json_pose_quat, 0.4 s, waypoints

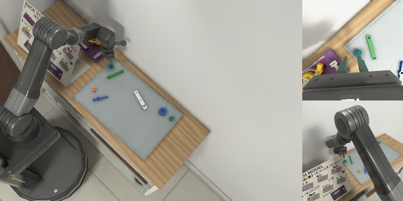R 665 11 923, 5 -3 -100, -55 -84 0, 30. Base. Camera 96 -619 2376, 35 18 -92, 67 -73 11
{"arm": {"position": [0.665, 0.011, 0.923], "rotation": [0.006, 0.958, -0.285, 0.027], "gripper": 0.030}, "base": [0.000, 0.000, 0.000]}

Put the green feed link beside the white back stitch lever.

{"arm": {"position": [0.638, -0.058, 0.902], "rotation": [0.001, 0.985, -0.171, 0.000]}}
